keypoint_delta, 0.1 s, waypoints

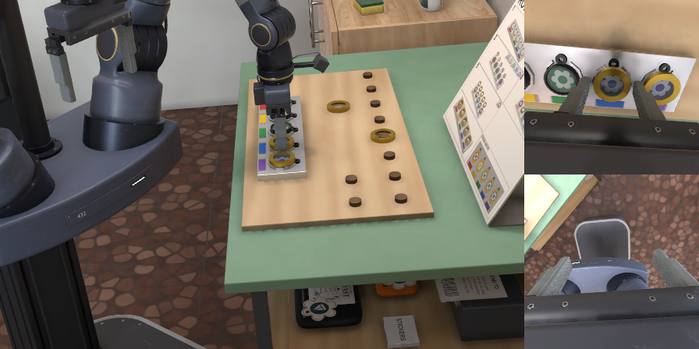R -281 450 1134, 0 100 0, -62 0 -78, 110. L -30 734 1461, 0 100 0, 0 0 -100, 58. Camera 1583, -5 49 87, 100 9 0

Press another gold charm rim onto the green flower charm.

R500500500500500500499500501 L539484505501501496501500505
